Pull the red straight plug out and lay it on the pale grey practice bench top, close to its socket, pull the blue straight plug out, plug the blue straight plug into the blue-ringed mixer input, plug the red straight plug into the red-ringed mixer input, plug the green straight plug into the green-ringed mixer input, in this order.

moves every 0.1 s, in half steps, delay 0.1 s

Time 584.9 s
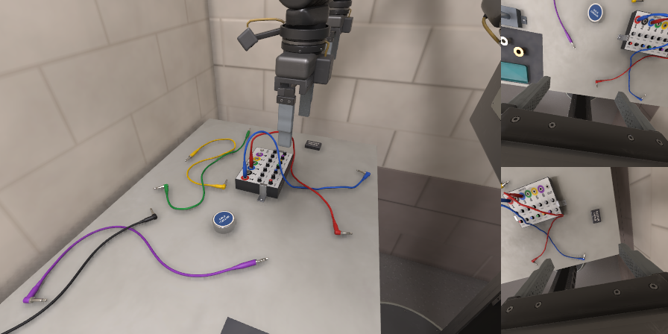C536 R557556455500600500541500591110e616472468 L518556352500600500541500591110e531449299

hold
R500494500 L500494500
R500482500e500482500 L500482500e500482500
R500464500e500464500 L500464500e500464500
R501450498e500452500 L501450498e501452498
R501446498e501450498 L501446498e502450497
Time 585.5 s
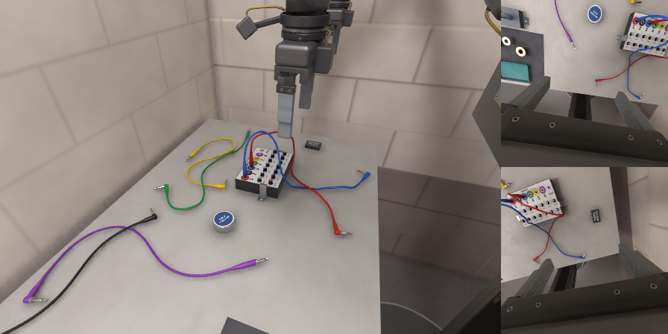C536 R557550455500600500541500591110e616466468 L518550352500600500541500591110e531443298

R501446498e501450498 L501446498e502450497
R500450500e501450498 L500450500e501452498
R500456500e500456500 L500456500e500456500
R500460500e499460502 L500462500e498458503
R500472500e496466505 L500472500e495466506
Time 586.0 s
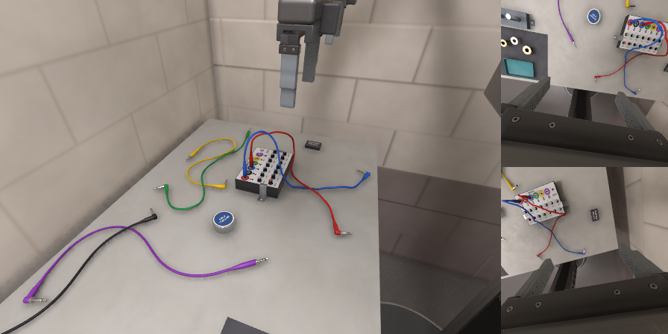C536 R557537455500600500541500591110e616454468 L518538351500600500541500591110e531431298

hold
hold
hold
hold
hold
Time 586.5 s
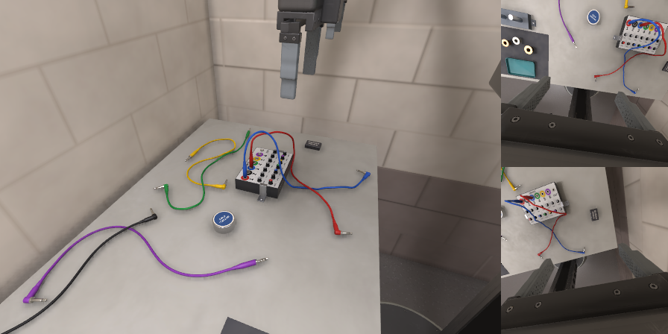C536 R557536455500600500541500591110e616452468 L518536352500600500541500591110e531429299

hold
B501500505
L500500500 B503500515
B505500529
R494500498 L495502496 B507500541
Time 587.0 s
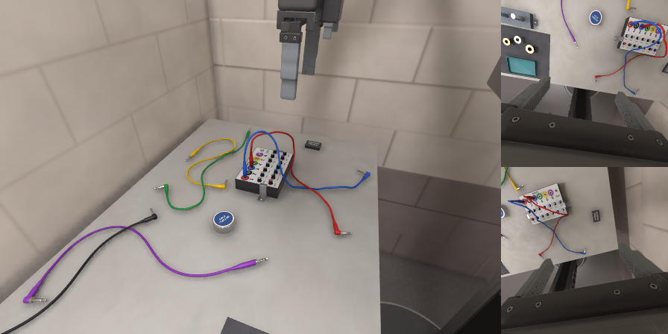C536 R552536452500600500537500593110e609452468 L516536348500600500537500593110e531429295

R492500494 B509500552
B511501562
L498500496 B513501569
B513501572
B514501576
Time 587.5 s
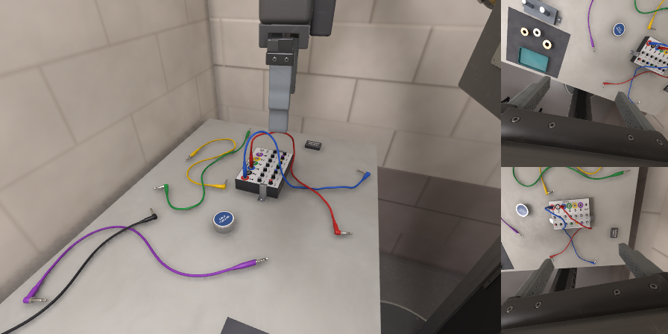C536 R518536432500600500515500599110e571452461 L507536322500600500515500599110e535429275

B514501578
R500498497 B514501577
B513501571
R501498498 B512501566
B510501557
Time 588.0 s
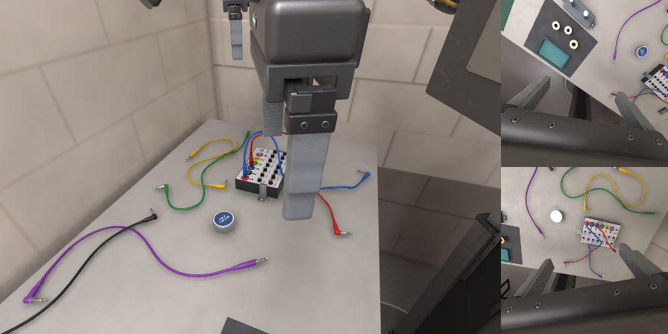C536 R485536400500600500488500599110e529451442 L506536291500600500487500599110e545429253

B509501548
R504500505 B507500536
R504500505 B504500523
B502500511
R504498505 L501498506
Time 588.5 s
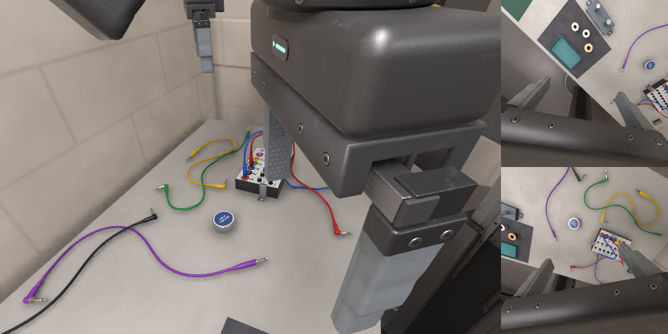C536 R475536383500600500476500597110e513452431 L508536278500600500476500597110e551429245

hold
hold
hold
hold
R509496514498494499490
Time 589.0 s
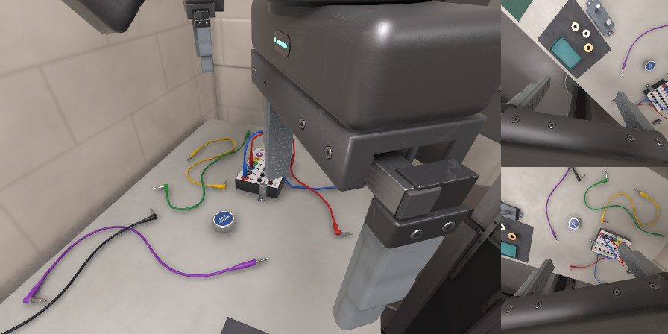C536 R475536384500600500476500597110e513452431 L508536279500600500476500597110e551429245

R522490537496488499466e531498538
R537482571494480498500e561488561
R551476596491472498460e586482575
R555476607488468499473e600486580
R553484605487466500472e604496578
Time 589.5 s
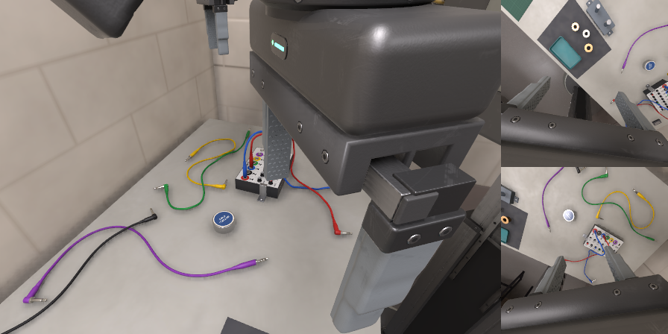C536 R484532402501600494458506591053e529449447 L508536279500600500476500597110e551429245

R541502596486466505500e591524579
R525520589483468510490e584544578
R509540582478470516500e575578584
R496556575473472522500e567604581
R487570560472474527500e557618571
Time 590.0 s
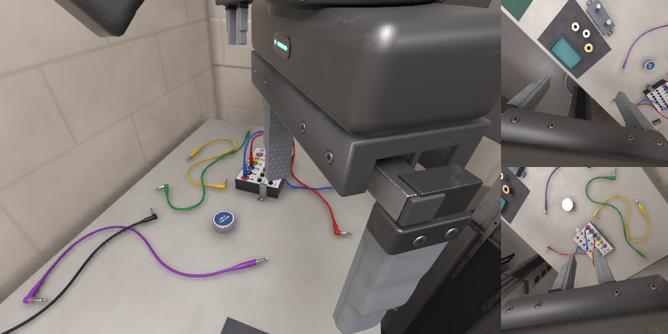C536 R490538423495597475434515574029e550464467 L508536278500600500476500597110e551429245

R479576547472478527500e549602552
R476582535474480528500e542570531
R476592529472476527500e530548520
R481600526472472527500
R490608523474466525500
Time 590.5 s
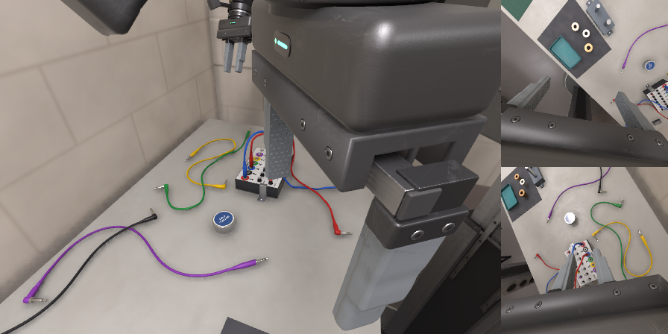C536 R485560432482584449416514553029e558483476 L508536278500600500476500597110e551429245

R500614517475462524500
R511620508478458519500
R522622501484454515500
R530626493488450513500
R537626488492446511500
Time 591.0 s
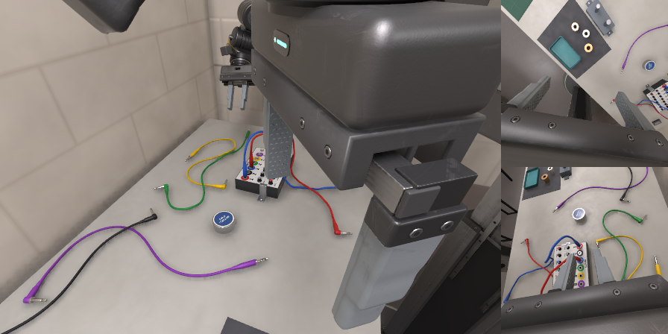C536 R488589434493571430402507516029e549505475 L508536279500600500476500597110e551429245

R540622483491446508500
R536606482492450507500e422602441
R525576486495464506500e434554455
R515546494499476504500e454524468
R508520499e476510485
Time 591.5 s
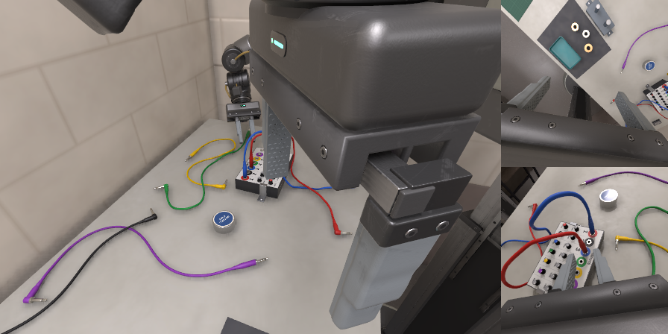C536 R495613431515567427402500480029e534527464 L507536279500600500476500597110e551429245

Re494502495
hold
R502500501
hold
hold
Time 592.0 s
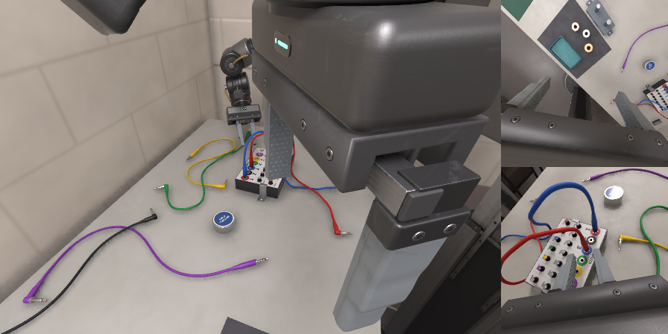C536 R496613431516567428402500479029e533528464 L508536279500600500476500597110e551429245

R501504496
R502510491
R502522484
R503530480498500499500
R504534475
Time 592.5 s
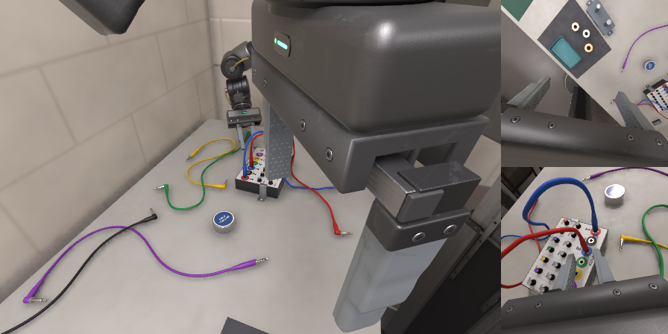C536 R496617428516567427402500479029e533530462 L508536279500600500476500597110e551429245

R505534474
R504528475
R505522476
R503516482
R503510490
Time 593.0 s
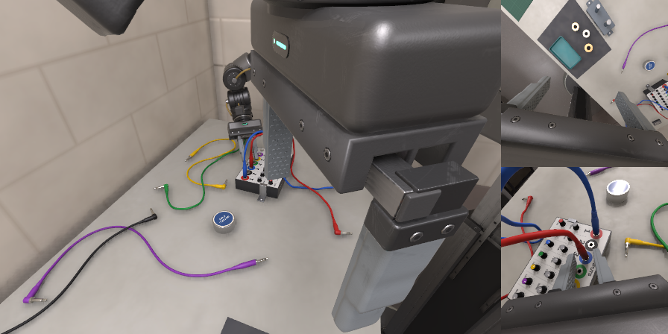C536 R497624422516566427402501479029e533535461 L508536279500600500476500597110e551429245

R501506496
hold
hold
R500498500500500500471
hold
hold
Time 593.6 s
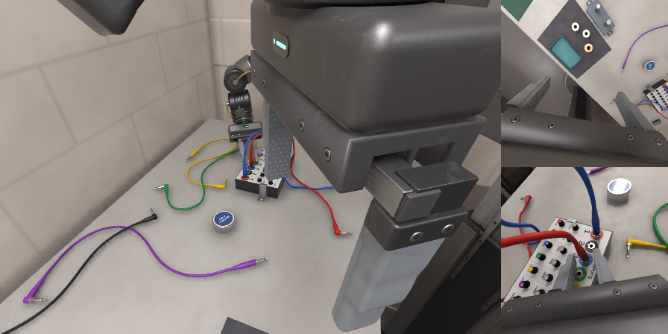C536 R497625422516567427402501479021e533535461 L508536279500600500476500597110e551429245

hold
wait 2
R500496500
R501492498
R501482498
R503472500
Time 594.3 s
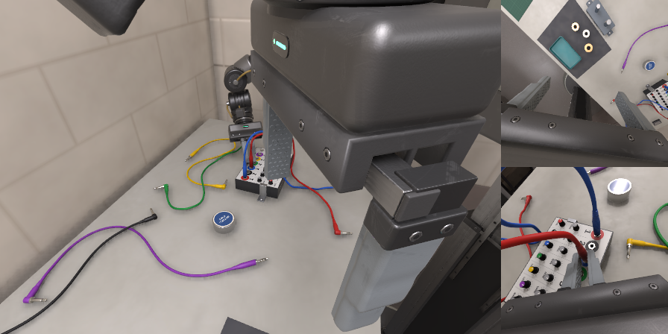C536 R497624422516567428402501479012e534535462 L507536279500600500476500597110e551429245

R503466500
R503464500
R501464498
R501468498
R500474500
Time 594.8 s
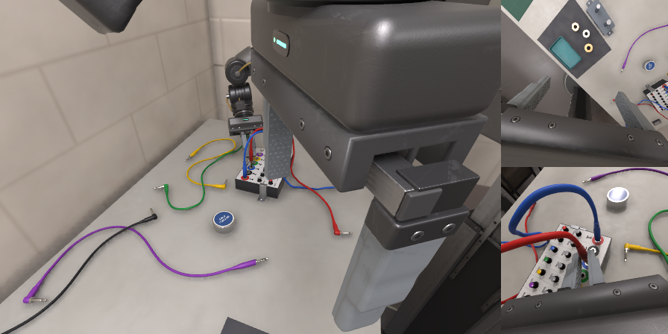C536 R498617422516567427402500479012e537530465 L508536278500600500476500597110e551429245

R499480502
R500488500
hold
R503498500
hold
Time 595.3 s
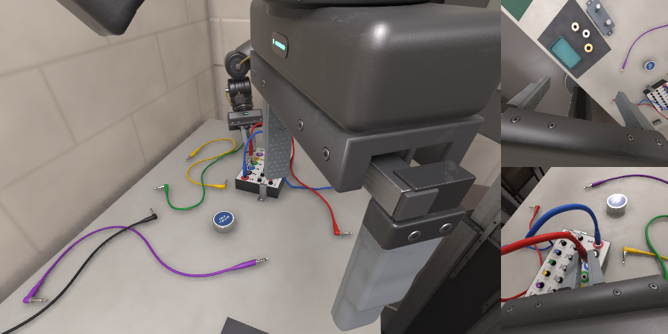C536 R497613422516567427402501479012e537528466 L508536279500600500476500597110e551429245

hold
R495502504500490510500
R492506507500478523500
R486510512501462541500
R482514517501448556500
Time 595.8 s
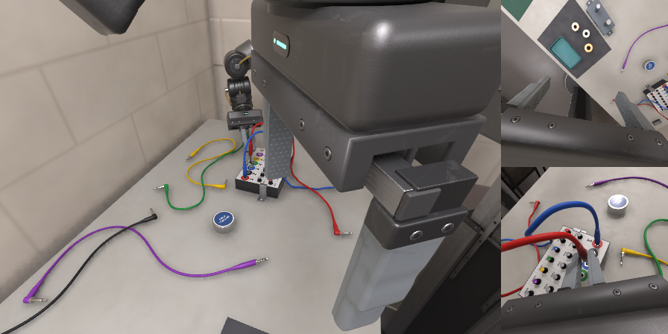C536 R497614423516568429405491469012e536528465 L508536279500600500476500597110e551429245

R476516519500440563500
R474518521501438566500
R476518519501438566500
R477518520501438566500
R478518519501438566500
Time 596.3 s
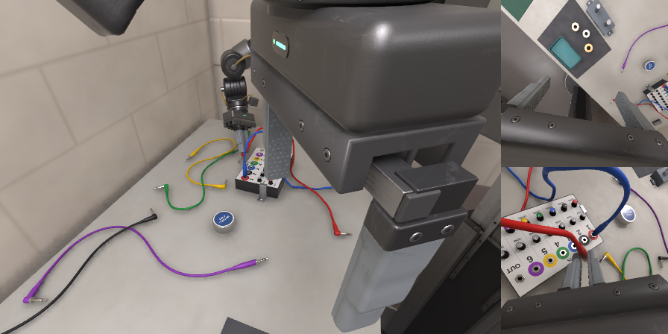C536 R491619428512576436450449430012e534526464 L507536279500600500476500597110e551429245

R481518518501438566500
R482520517501438566500
R486522515502438564500
R490526513502438564500
R493528512502438567500
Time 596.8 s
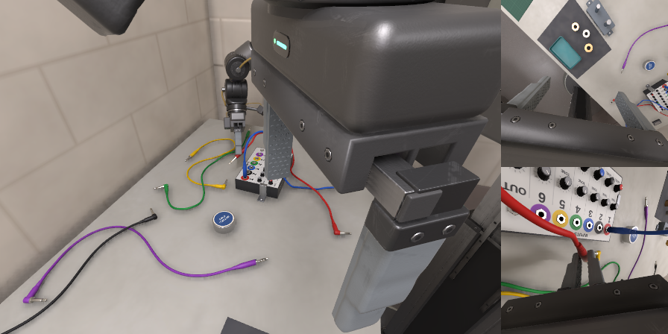C536 R486624432501580440525442422012e535526466 L508536279500600500476500597110e551429245

R493528512501438566500
R496528512502438567500
R496528509502438564500
R498528509503440562500
R497528508502448554500
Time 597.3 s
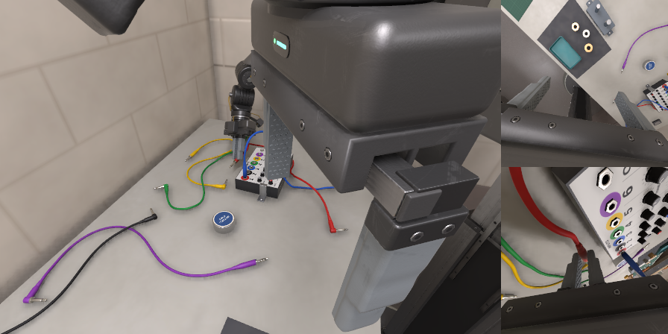C536 R485631435489578439585475453012e538528466 L508536279500600500476500597110e551429245

R498528506501460541500
R500528503501476526500
R502526501500488513500
R500520500
R500514500
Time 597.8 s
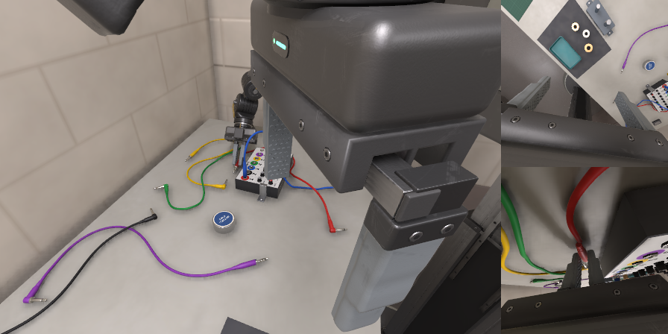C536 R485638436484575436597500477012e537534463 L508536279500600500476500597110e551429245

R500508500500500500500
hold
hold
hold
hold
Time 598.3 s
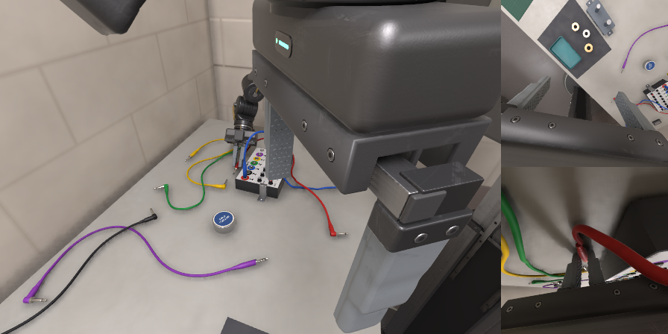C536 R485639436484575435597500477012e537535463 L508536278500600500476500597110e551429245

R500502500500500500512
R500500500
hold
hold
hold
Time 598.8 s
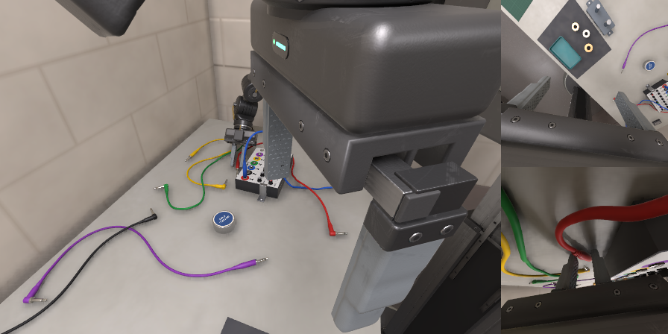C536 R484639436484575435597500477023e537535463 L507536279500600500476500597110e551429245

hold
R500500500
hold
hold
hold
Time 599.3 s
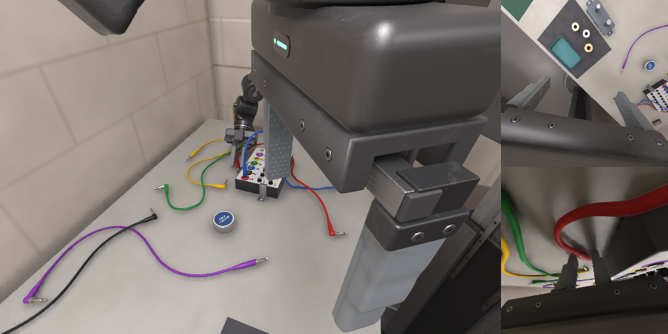C536 R485639436484575435597500477024e537535463 L508536279500600500476500597110e551429245

hold
hold
hold
hold
hold
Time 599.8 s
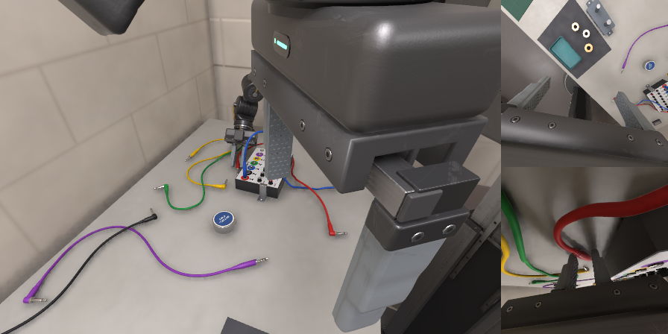C536 R485639436484575435597500477024e537535463 L508536279500600500476500597110e551429245

hold
hold
hold
hold
hold
hold
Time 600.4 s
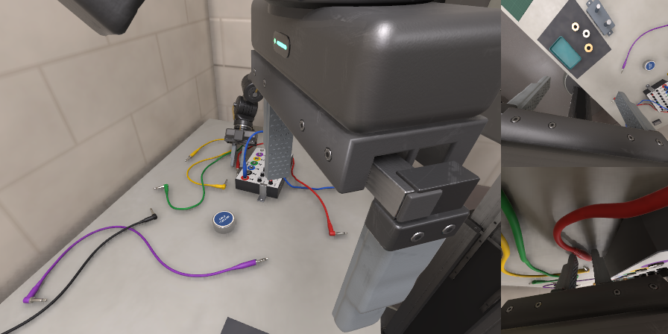C536 R484639436484575435597500477024e537535463 L508536279500600500476500597110e551429245

hold
hold
hold
hold
hold
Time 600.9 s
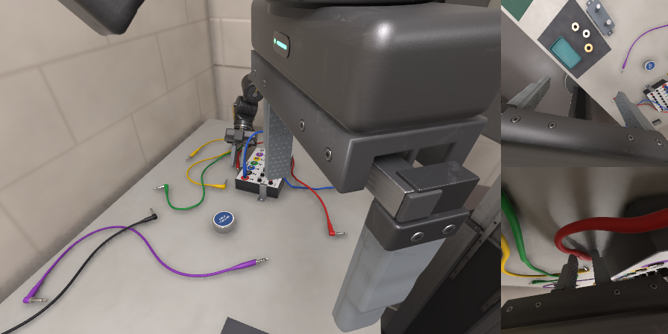C536 R484639436484575435597500477024e537535463 L508536279500600500476500597110e551429245

hold
hold
hold
hold
R502498501
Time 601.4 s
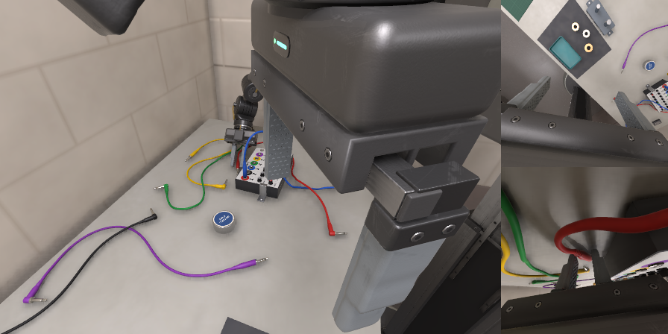C536 R484639436484575435597500477024e537535463 L508536279500600500476500597110e551429245

R502488504
R502476507501502498500
R503460510501506496500
R503450510501512488500
R503452502499522474500
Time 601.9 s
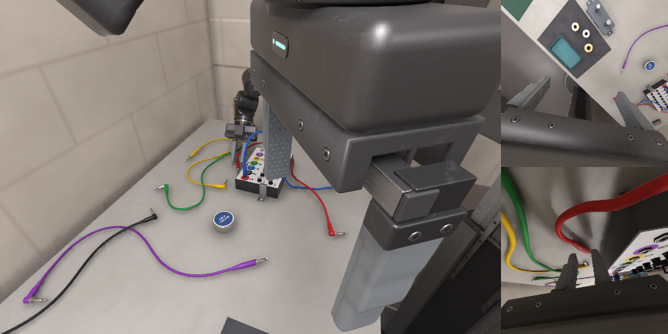C536 R485632438484576437596497473024e539528466 L508536279500600500476500597110e551429245

R502462491499536462500
R500476480499548449500
R499482474499556439500
R500486470498560436500
R498486469498560436503
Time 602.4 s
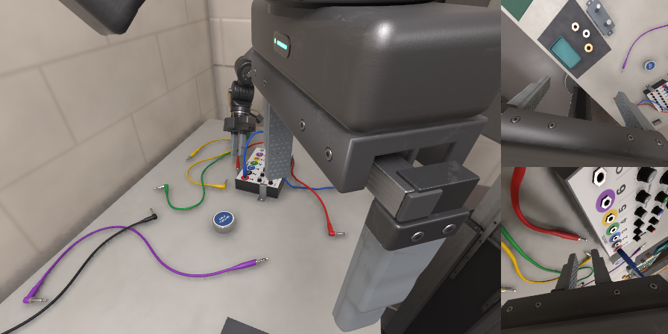C536 R485625433493580440567459438024e537524467 L508536279500600500476500597110e551429245

R501486468499560434500
R502486471501560436500
R504486471501560436500
R506488469501562436500
R507490470501562436500
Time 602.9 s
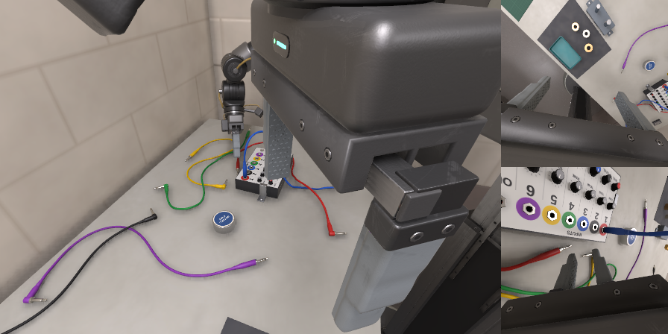C536 R486622426507580440497440420027e532527463 L508536279500600500476500597110e551429245

R510492473501562436500
R512492474501562436500
R513494472501562436500
R515494474501562436500
R515494474501562438500
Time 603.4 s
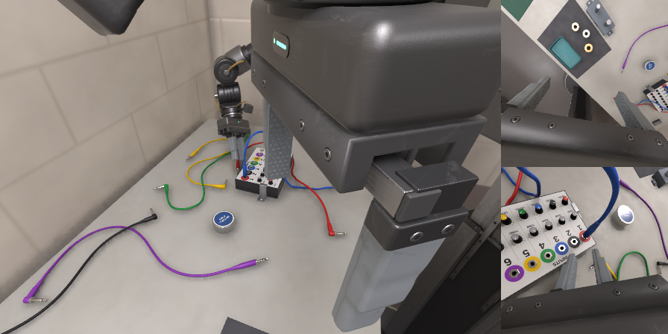C536 R489620419516574434429462441027e529532459 L508536279500600500476500597110e551429245

R512496474502558441500
R512500474501552446500
R509506474501538458500
R509510474500526473500
R508516473500514487500
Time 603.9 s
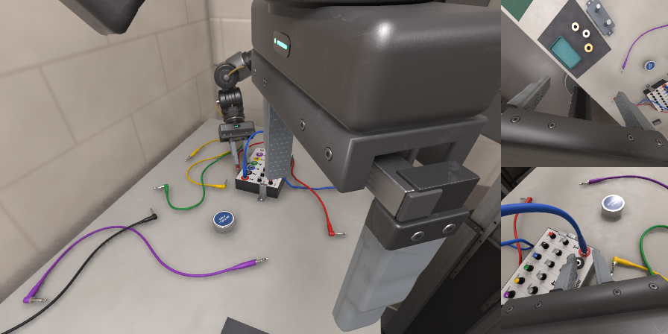C536 R491621413517567428403498475027e530537458 L508536279500600500476500597110e551429245

R506520475
R504518481500500500500e498506496
R504512488500500500473
hold
hold
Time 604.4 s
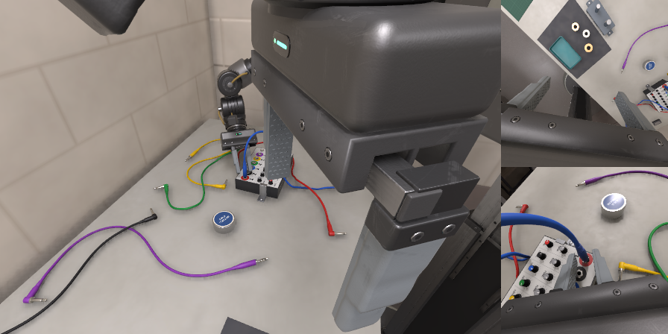C536 R492625409517567428403500477019e531539458 L508536279500600500476500597110e551429245

hold
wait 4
R500496500
R501492498
R501482498
R501472498
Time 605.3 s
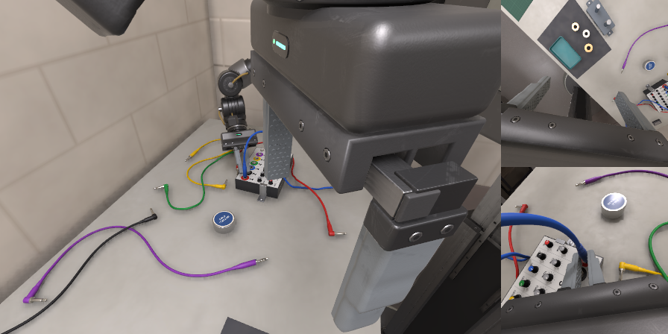C536 R492624409517568428403500477012e532538459 L507536279500600500476500597110e551429245

R501466498
R501464498
R502458501
R502462504
R506472519
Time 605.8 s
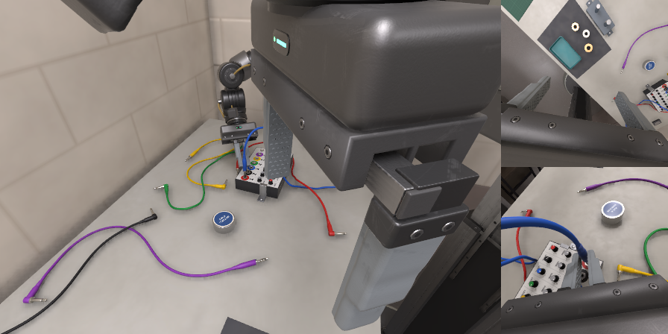C536 R493616409517567428403500477012e534533462 L508536278500600500476500597110e551429245

R512484531
R518496549
R523502555
R520502550
R512500534
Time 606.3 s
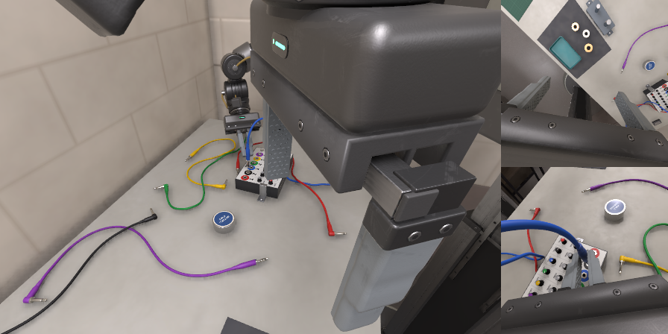C536 R496614419517567428403500477012e537529465 L508536279500600500476500597110e551429245

R506500515
R502500504
hold
hold
hold
hold
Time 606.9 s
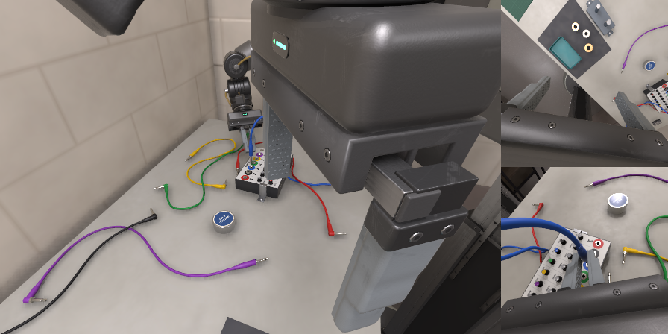C536 R497614422517567428403500477012e537529465 L508536279500600500476500597110e551429245

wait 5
R500504500
R500510500501500498500
R500516500
R500520500
R503520500
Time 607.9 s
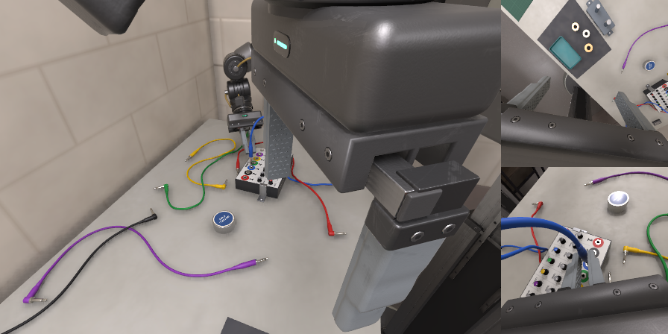C536 R497616422517567428403500477012e535531464 L508536279500600500476500597110e551429245

R502520501
R500516500
R500512500
hold
hold
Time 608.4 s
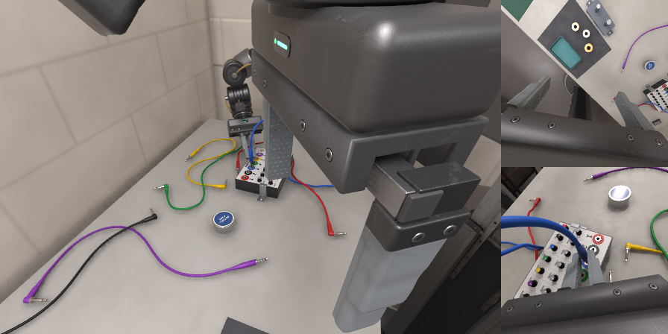C536 R497620422517567428403501477012e534533462 L508536279500600500476500597110e551429245

hold
hold
R500506500
R500510500
R500516500
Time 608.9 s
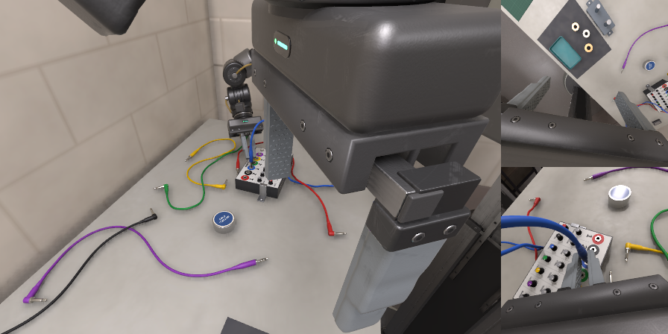C536 R497620422517567428403501477012e534533462 L508536278500600500476500597110e551429245

R500524500
R500526500
R500528500
R500528500
R500522500
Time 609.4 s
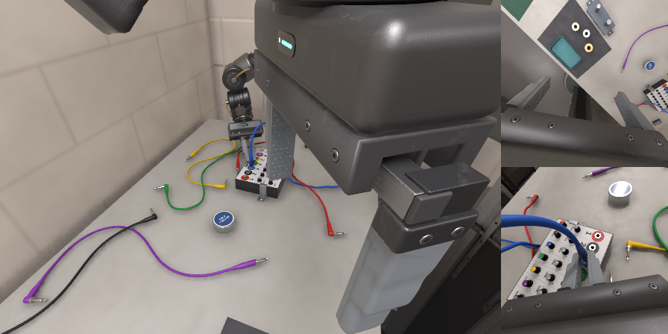C536 R497624422517567428403500477012e532536460 L508536278500600500476500597110e551429245

hold
hold
hold
hold
R500510500
